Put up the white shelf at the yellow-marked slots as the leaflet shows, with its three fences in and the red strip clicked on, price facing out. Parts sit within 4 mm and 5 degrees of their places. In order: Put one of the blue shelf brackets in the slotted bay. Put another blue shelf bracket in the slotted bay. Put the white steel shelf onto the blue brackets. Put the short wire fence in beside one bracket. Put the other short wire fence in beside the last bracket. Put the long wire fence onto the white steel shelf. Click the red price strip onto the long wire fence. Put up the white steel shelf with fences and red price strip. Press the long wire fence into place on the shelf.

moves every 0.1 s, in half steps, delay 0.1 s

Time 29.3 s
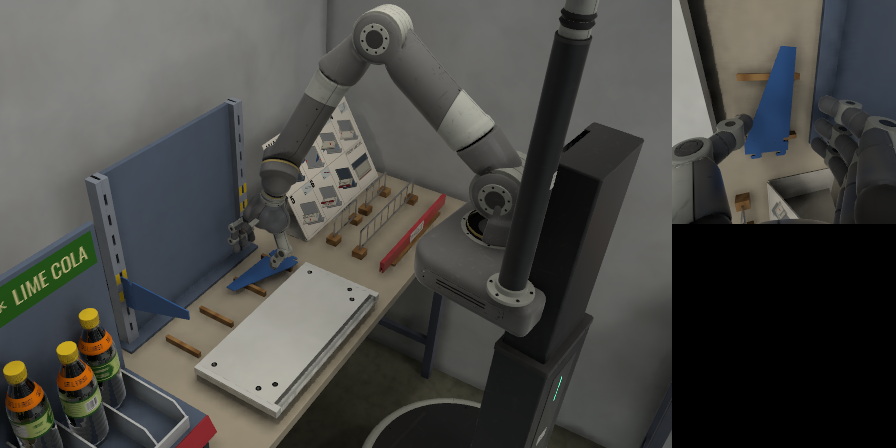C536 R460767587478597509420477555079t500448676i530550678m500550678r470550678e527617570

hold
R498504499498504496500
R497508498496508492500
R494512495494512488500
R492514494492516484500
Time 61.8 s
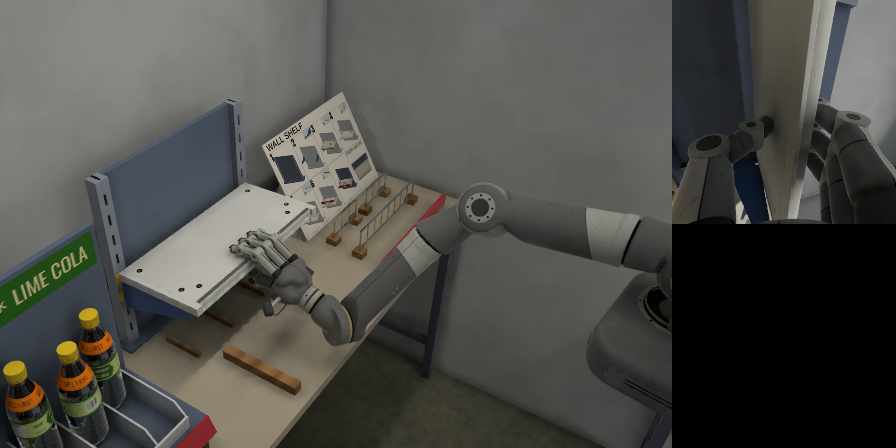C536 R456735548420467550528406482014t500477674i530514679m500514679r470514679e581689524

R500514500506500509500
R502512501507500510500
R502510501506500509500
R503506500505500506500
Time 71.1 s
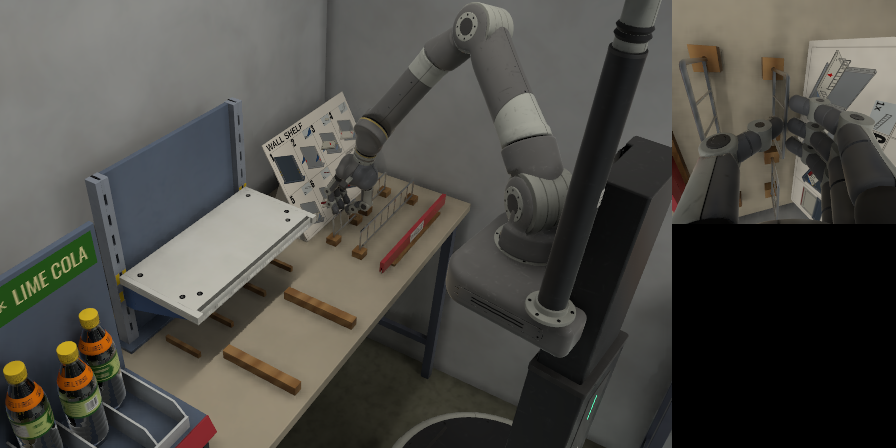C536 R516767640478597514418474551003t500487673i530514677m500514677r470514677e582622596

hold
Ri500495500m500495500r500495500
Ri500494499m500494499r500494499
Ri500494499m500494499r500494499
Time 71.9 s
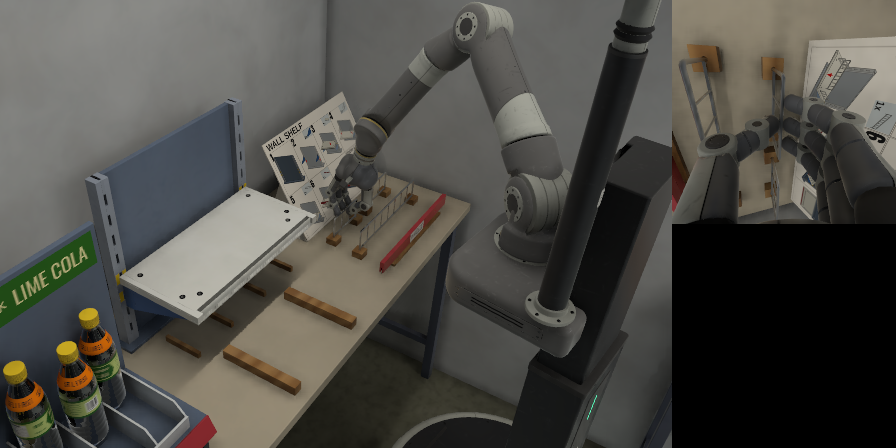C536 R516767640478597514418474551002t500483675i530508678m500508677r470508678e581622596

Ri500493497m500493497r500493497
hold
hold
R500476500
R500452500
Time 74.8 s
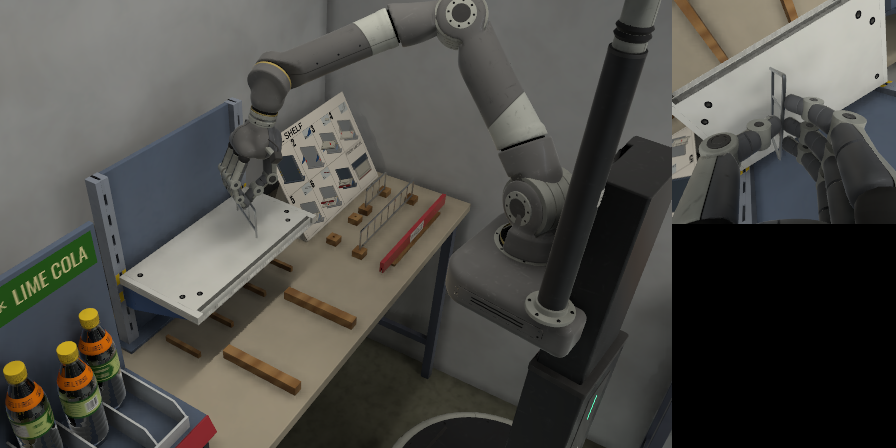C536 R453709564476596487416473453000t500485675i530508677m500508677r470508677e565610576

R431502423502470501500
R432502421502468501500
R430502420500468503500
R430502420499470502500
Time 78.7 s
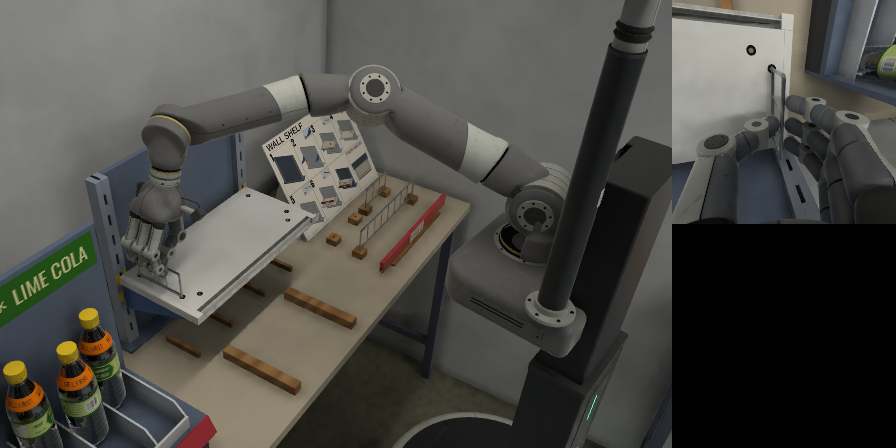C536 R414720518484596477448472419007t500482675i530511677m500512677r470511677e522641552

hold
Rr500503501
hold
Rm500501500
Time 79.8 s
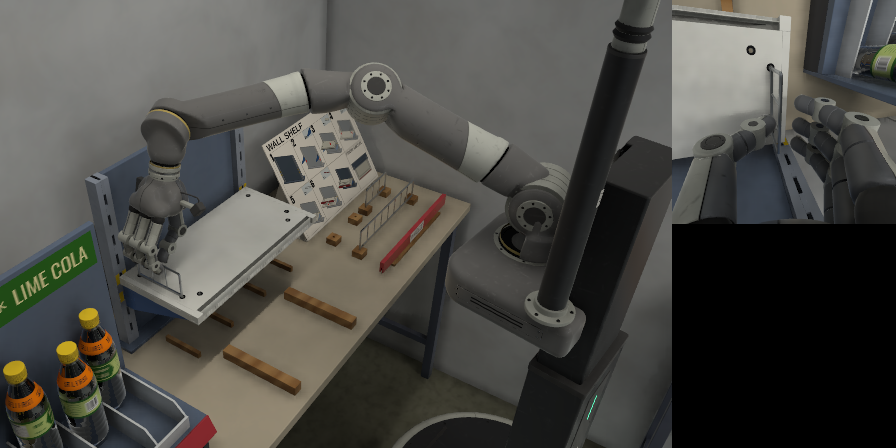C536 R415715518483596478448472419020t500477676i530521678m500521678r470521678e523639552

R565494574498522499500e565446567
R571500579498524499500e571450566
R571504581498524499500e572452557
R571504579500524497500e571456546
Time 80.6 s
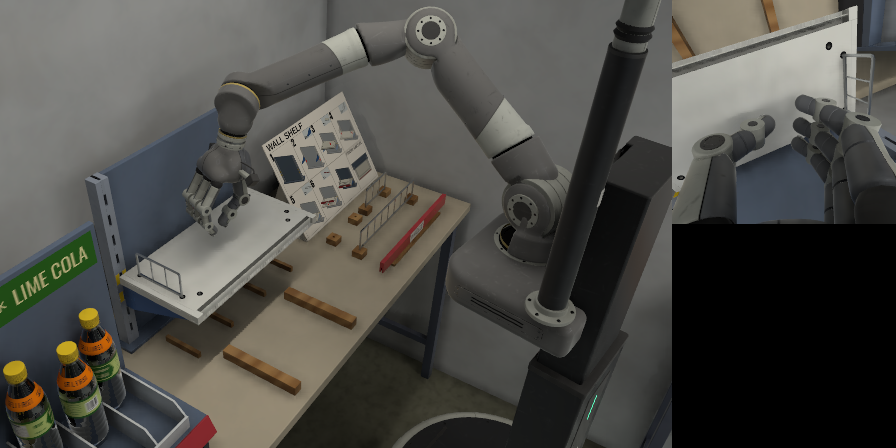C536 R443714551477596484424472441022t500477676i530522678m500522678r470522678e552618574

R571504579500524500500
R571504579501524498500
R571504579500524497500
R570506580500526497500
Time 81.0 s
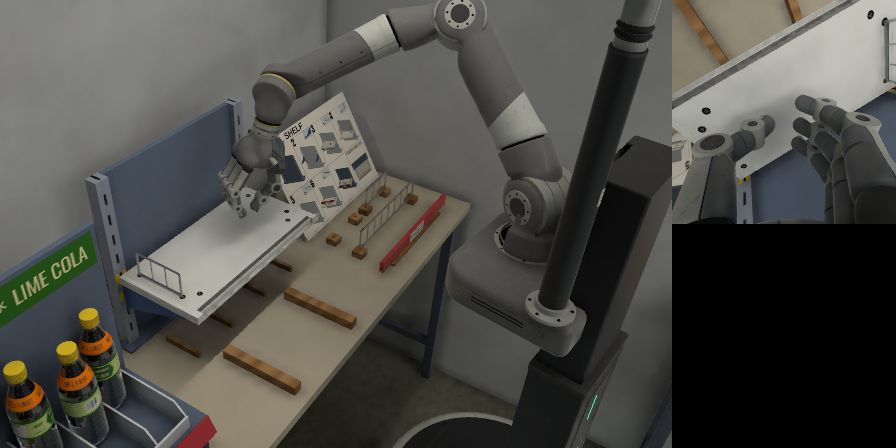C536 R458715568474596488414472457022t500477676i530522678m500522678r470522678e567610577

R570506580500526497500e557484508
R570504580501524498500e556486509
R570506580500524500500e552486504
R568508579498524499500e546486502
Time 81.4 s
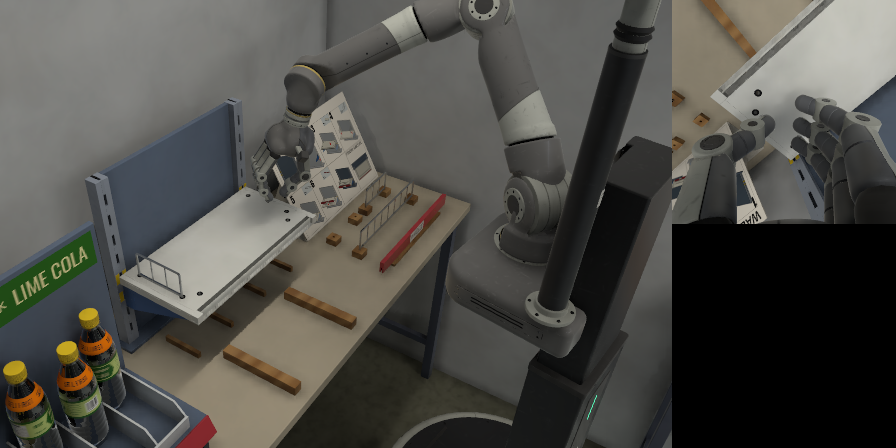C536 R473717586473596493407473474022t500477676i530522678m500522678r470522678e580606579

R568512579500524497500e542492504
R567516581501524498500
R567522581500524500500
R565526579498522499500
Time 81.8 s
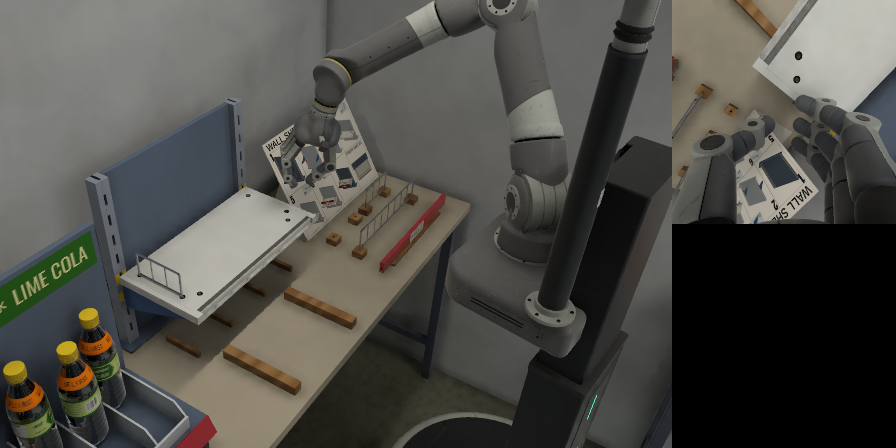C536 R488719604473596498404473492022t500477676i530522678m500522678r470522678e589604580

R561530579500522497500
R560534580501522498500
R560536580501522498500
R558536579500522500500
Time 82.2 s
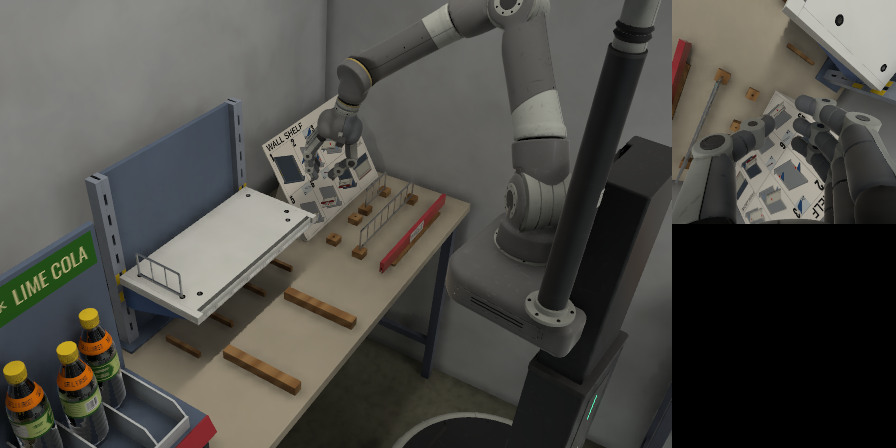C536 R502726622473596502404473509022t500477676i530522678m500522678r470522678e595606584

R557538581500522500500
R558538579501522498500e520524527
R561538579501522498500
R558538579503522500500
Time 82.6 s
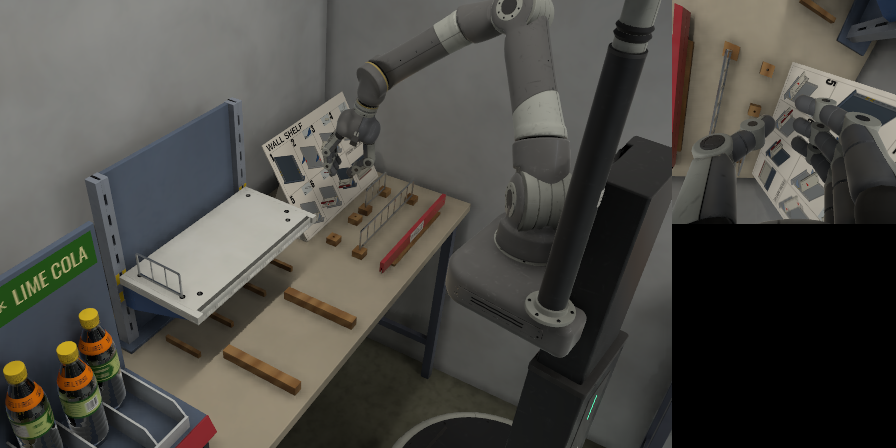C536 R515734640475597506407474525022t500477676i530522678m500522678r470522678e599611590

R557538581503522500500
R558538579500522500500
R557542578500520500500
R553546575501518498500
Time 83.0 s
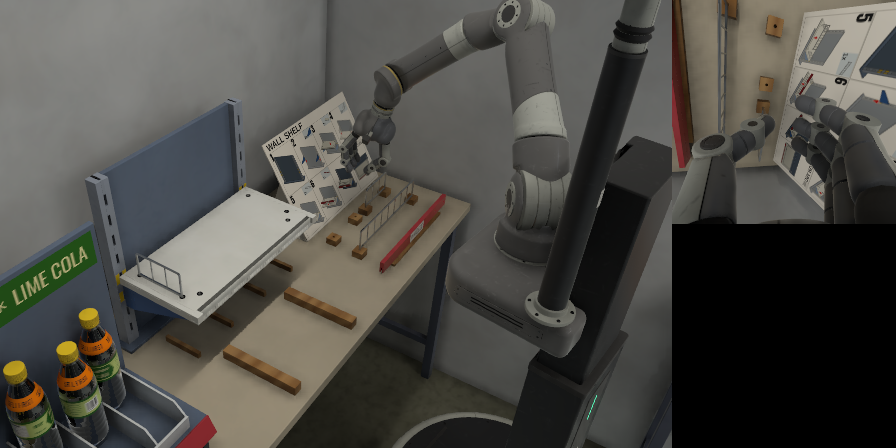C536 R528743658476597510412474540022t500477676i530522678m500522678r470522678e603618596

R544550571503516500500
R537552563503512500500
R527544548
R514530531500504500500
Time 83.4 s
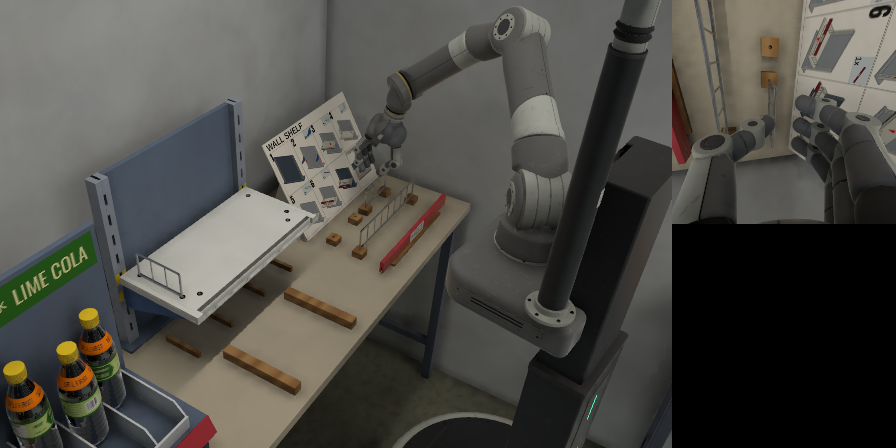C536 R538754674478597513417475550022t500477676i530522678m500522678r470522678e604628604

R506514515
hold
R500500500503500500500
hold
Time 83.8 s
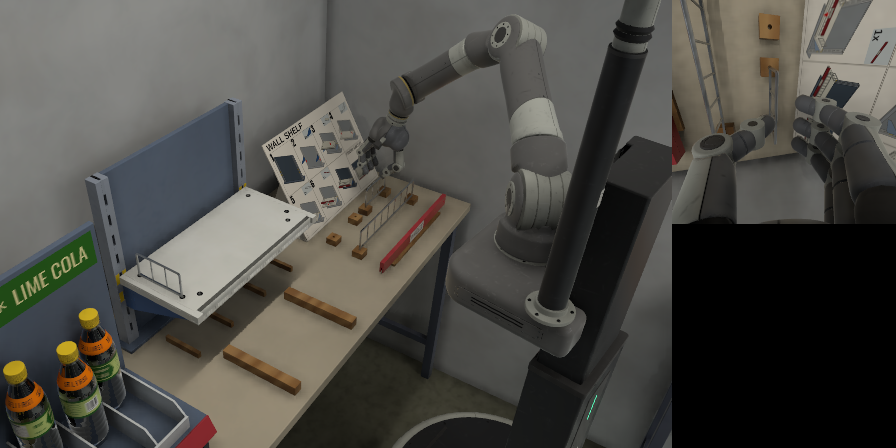C536 R540758678478597513418475552022t500477676i530522678m500522678r470522678e604632606

hold
R500510500t500503500i500496500m500496500r500496500
R501522498t500504498i500498499m500498499r500498499
R501528498t500503500i500497500m500497500r500496500e503518510
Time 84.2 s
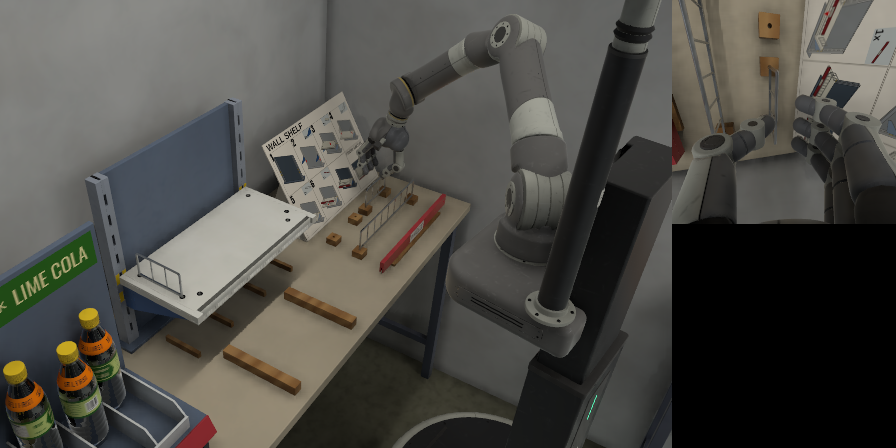C536 R540759678478597514418474552021t500477676i530521678m500521678r470521678e604633606

R500526500t500505498r500497499e503518510
R500522500t500509497i500496499m500496499r500495499e500514507
R500520500t500501500i500499500m500499500r500499500
Rt500505499i500497499m500497499r500497499
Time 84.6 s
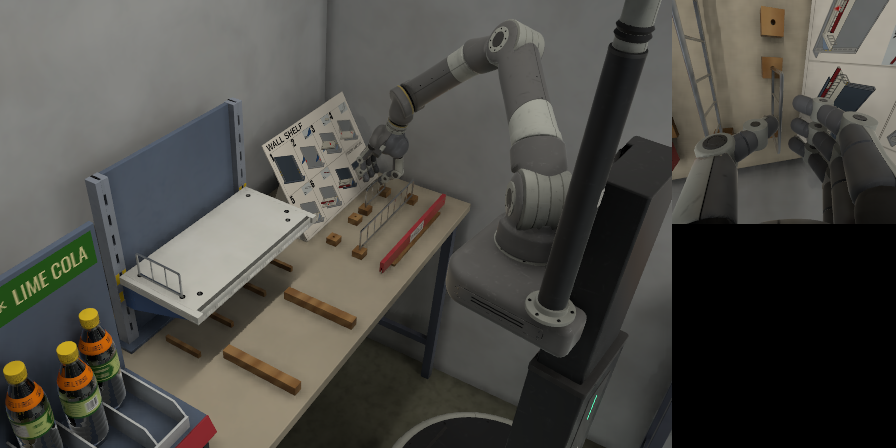C536 R540764678478597514418474552013t500482675i530518678m500518678r470517678e604636608

Rt500496502i500501501m500501501r500502501
hold
R498500499t500502502i500497501m500497501r500497501
Rt500503501i500496500m500496500
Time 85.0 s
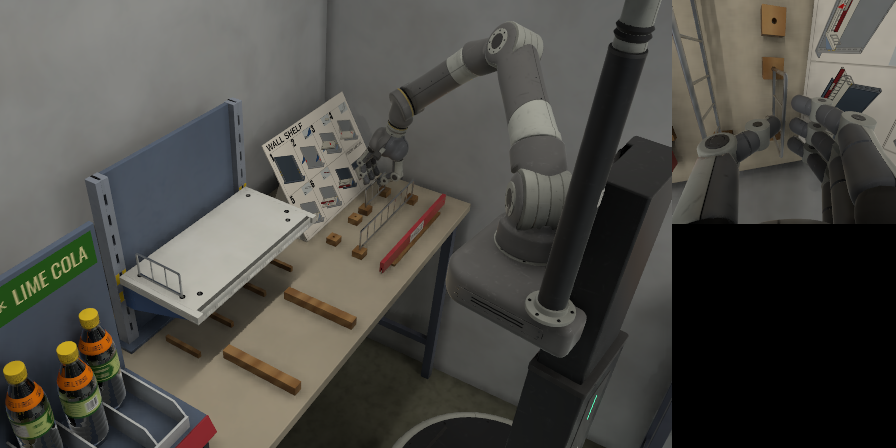C536 R540766678478597514418474552011t500483675i530517678m500517678r470517678e604637609

Rt500504500i500495500m500495500r500495500
Rt500505500i500495500m500495500r500494500
Rt500505500i500495500m500495500r500494500
Rt500502500i500495500m500495500r500498500
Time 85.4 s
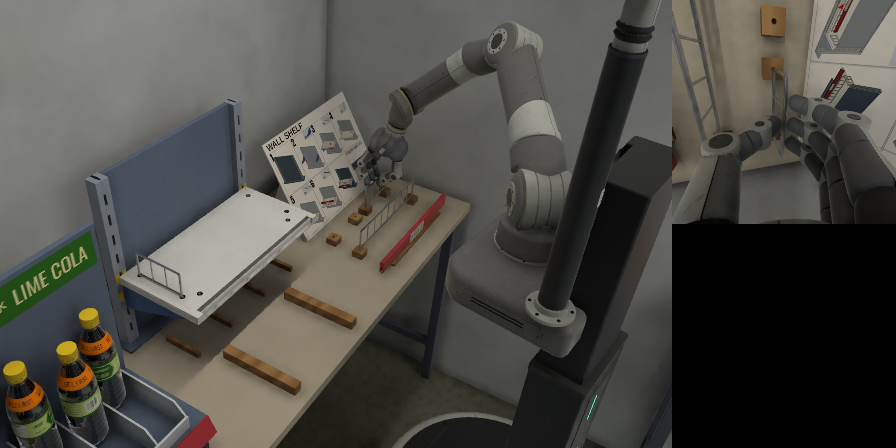C536 R540766678478597514418474552004t500486676i530513678m500513678r470512678e604637609

Ri500499499m500499499r500498499
Rt500507496i500497498m500497498r500496497
Rt500513494i500495497m500495497r500493497
Rt500517492i500492497m500492497r500491496
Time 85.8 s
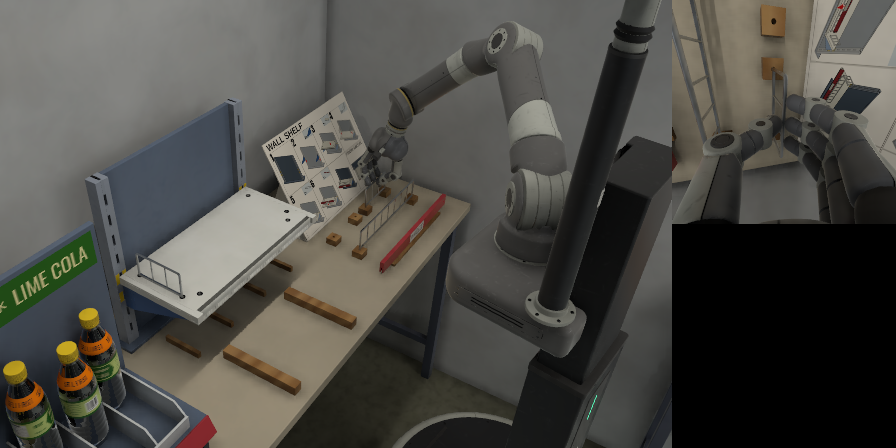C536 R540766678478597514418474551002t500486676i530511678m500511678r470511678e604637609

hold
Rt500515493
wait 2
R500476500
R500450500
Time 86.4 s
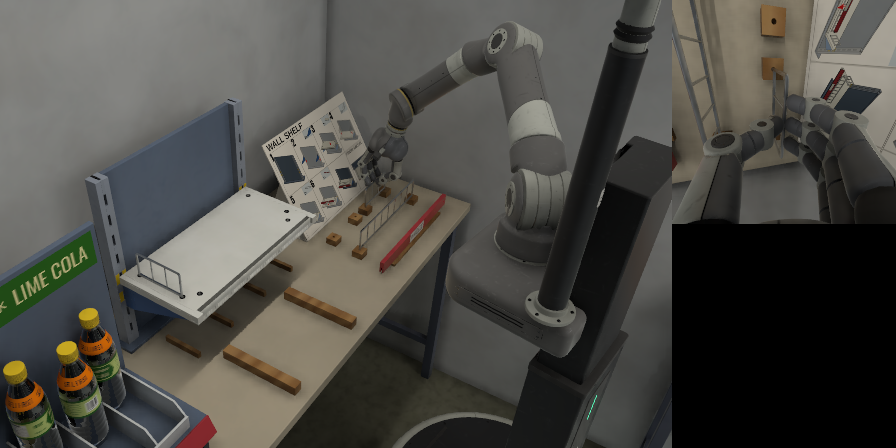C536 R540766678478597514418474551000t500488676i530511678m500511678r470510678e604637609

R496428495500496500500
R490422487500492500500
R473428470500480500500
R458440453500470500500
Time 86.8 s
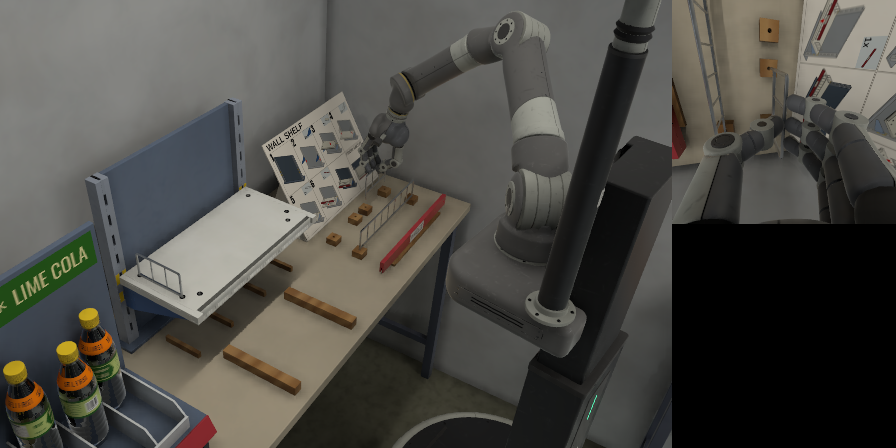C536 R539752677478597514417474549000t500488676i530511678m500511678r470510678e605629604

R449450444500464500500
R446456442500462500500
R446458442497462500500
R446458442497462500500e500490493
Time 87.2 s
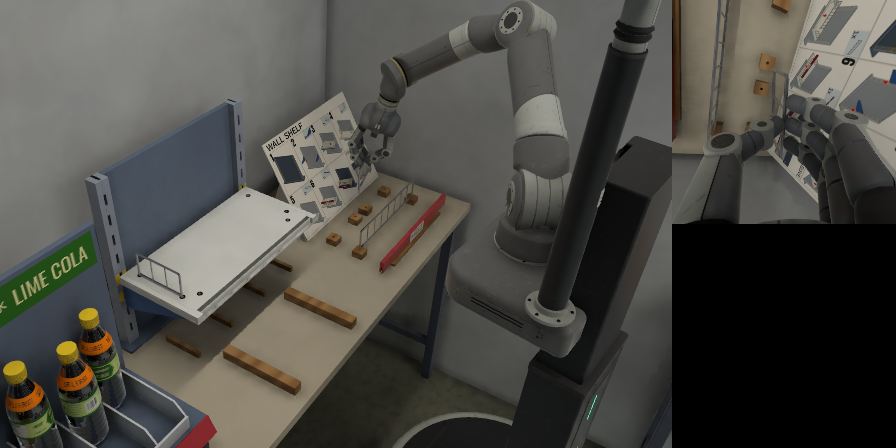C536 R529740665475596508407474526000t500488676i530511678m500511678r470510678e605622599

R446458442499462502500e499490492
R446456442499462502500e493490492
R445456441500462500500e489490492
R446458442500462500500
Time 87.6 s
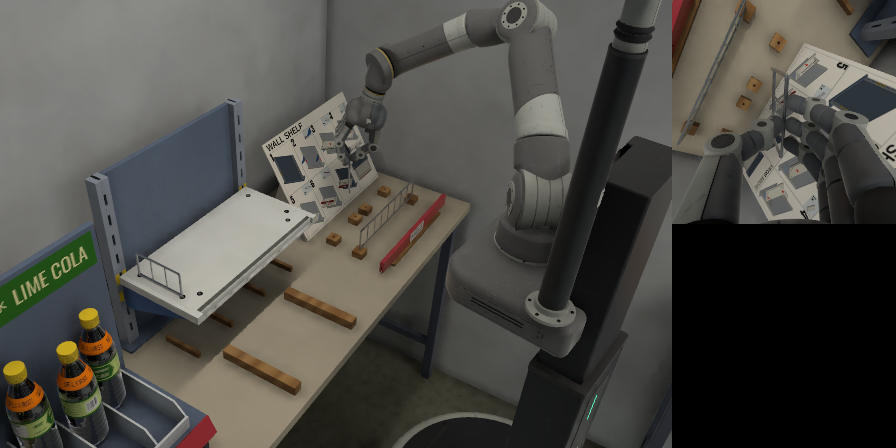C536 R517731652473596500404473498000t500488676i530511678m500511678r470510678e604619597

R446458442499462502500
R446456442499462502500
R446458442500462500500
R445458441500462500500
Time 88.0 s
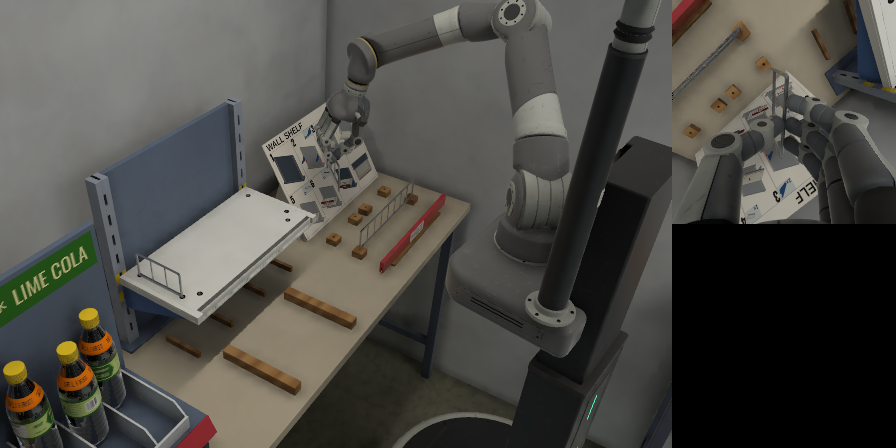C536 R505721638474596493409473470000t500488676i530511678m500511678r470510678e601617595

R443458439497462500500
R443462439497462500500
R437472435500464500500
R429480429500464500500
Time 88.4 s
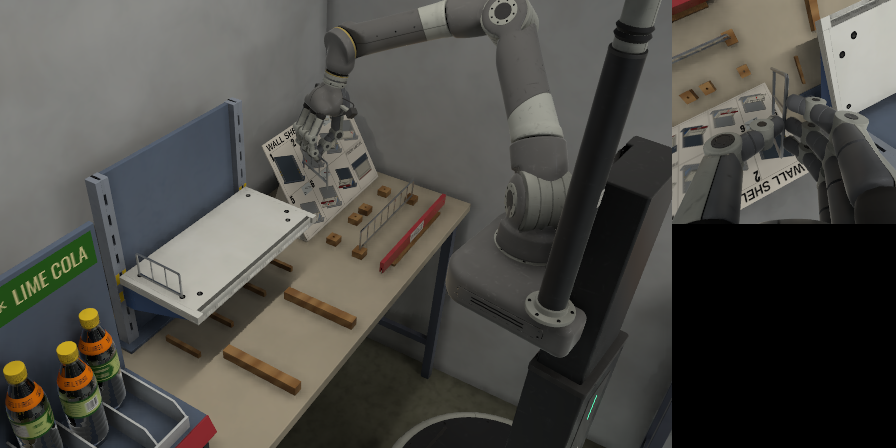C536 R493712625477596485421472445000t500488676i530511678m500511678r470510678e594616594

R423490427500466500500e443520502
R421500428499468502500
R428510433499472502500
R436514442502478501500
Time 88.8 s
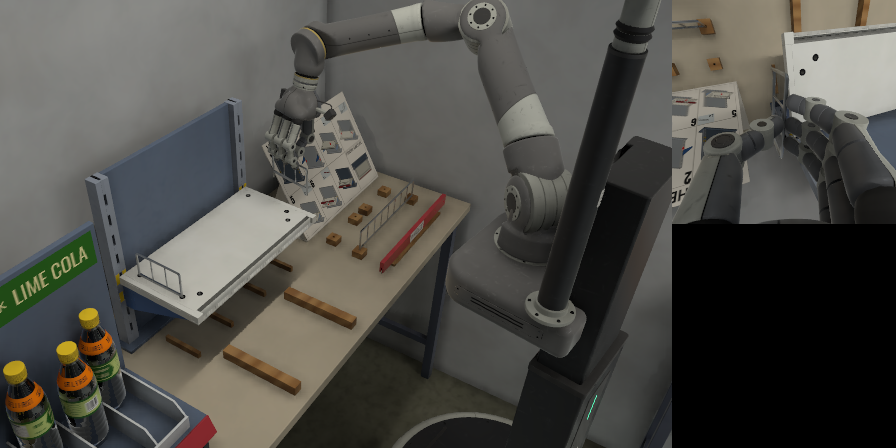C536 R476710609482596479438472426000t500488676i530511678m500511678r470510678e581620594

R451512455502486501500
R469508472499490502500
R487504488
hold
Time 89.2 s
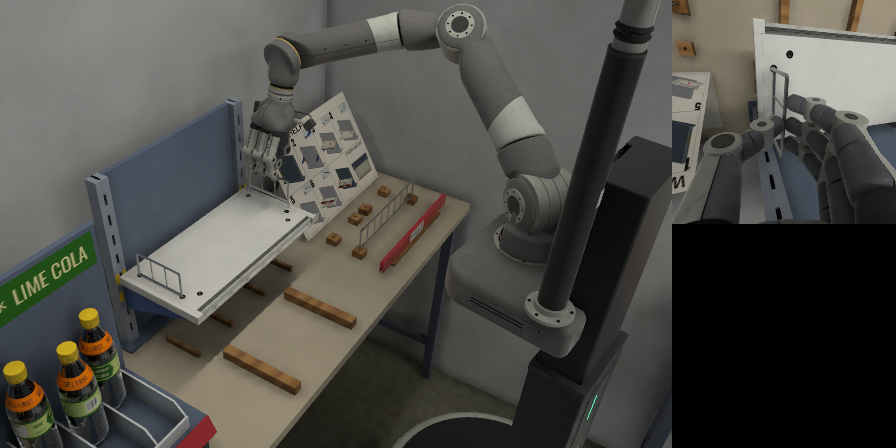C536 R465713598484596477449472419000t500488676i530511678m500511678r470510678e570624593

hold
hold
R500500500502500501500
R500500500500498503500
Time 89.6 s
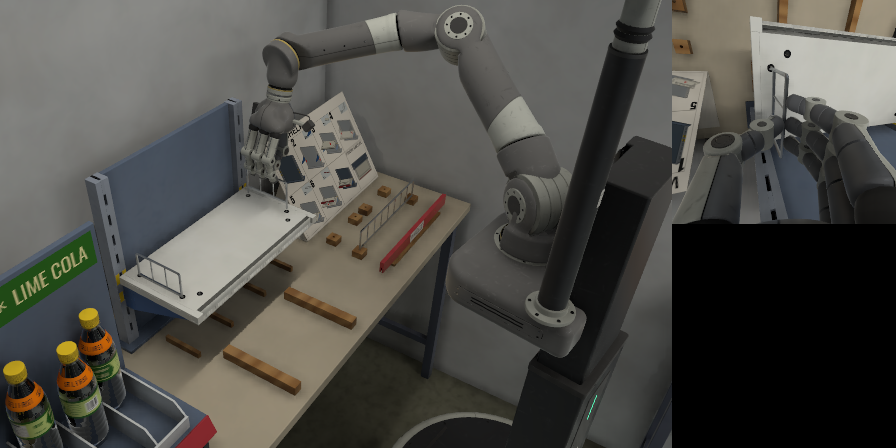C536 R465713598484596477449472419000t500488676i530511678m500511678r470510678e570624593

R500502500
R500506500
R498508499499500502500
R500508497i500491496r500492497
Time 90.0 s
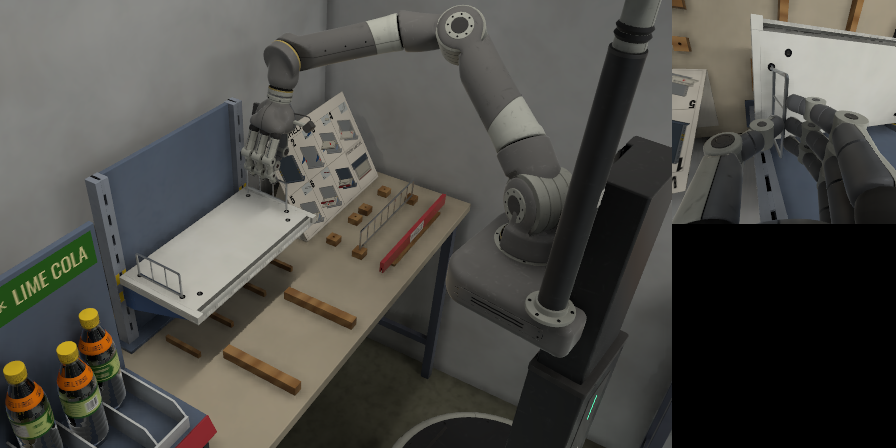C536 R465714598483596477450471418000t500488676i530511678m500511678r470510678e571625593

R502508501
R502510501
R500512500
R498510499
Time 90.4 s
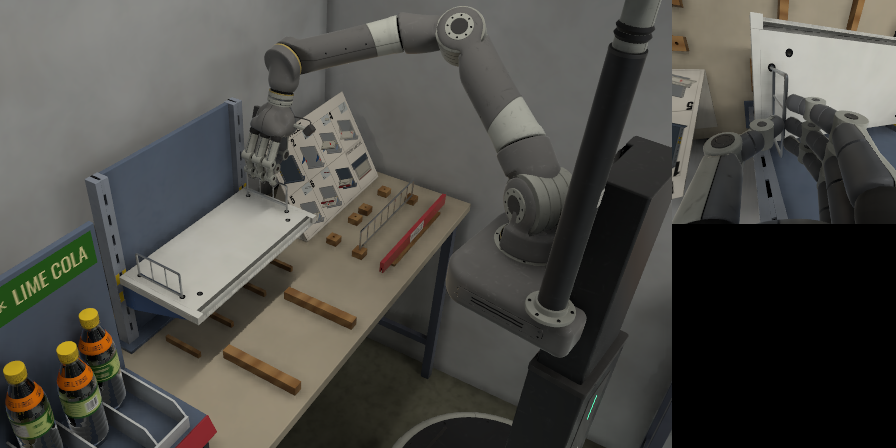C536 R465716598482596476450471418000t500488676i530510678m500511678r470511678e571625594

R500510500
R500510500
R500510500
hold
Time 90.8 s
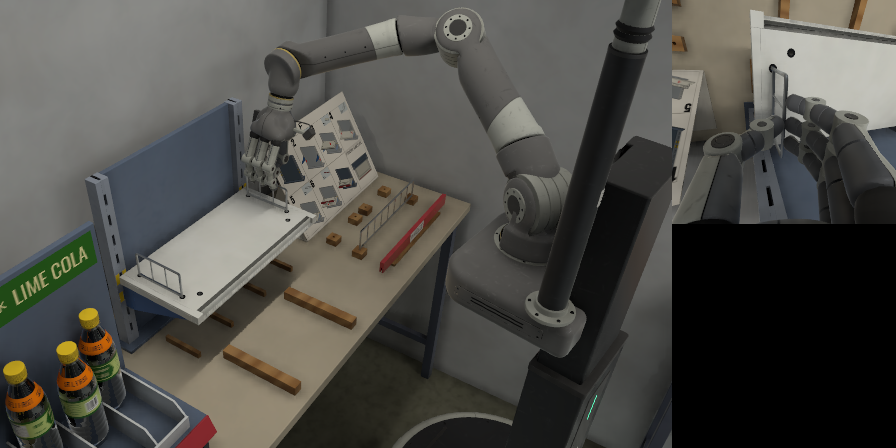C536 R465718598482596476450471418000t500488676i530510678m500511678r470511678e570626595

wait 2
Rt500511496i500494498m500494498r500494498
Rt500504498i500498499m500498499r500498499
Rt500499500i500501500m500501500r500501500
Rt500498500i500502500m500502500r500502500
Rt500497500i500503500m500503500r500503500
Rt500496500i500504500m500504500r500504500
Rt500492500i500508500m500507500r500508500
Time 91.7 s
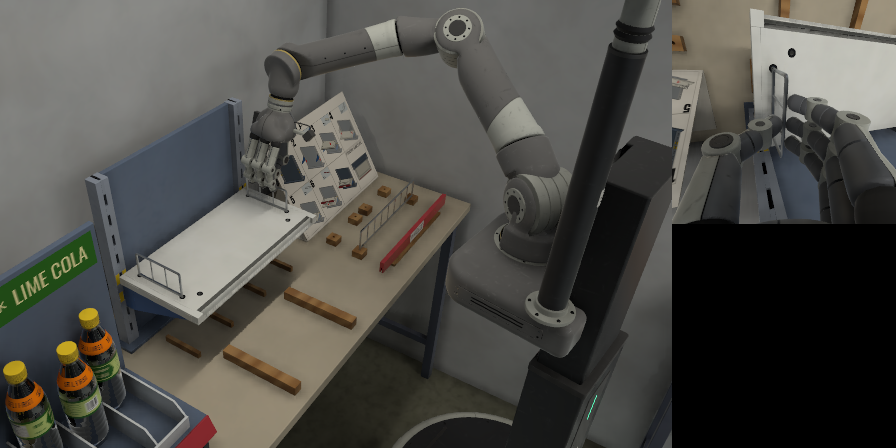C536 R465719598482596476450471418004t500486676i530513678m500513678r470513678e570627595

Ri500506500r500506500
hold
hold
Ri500501500m500501500
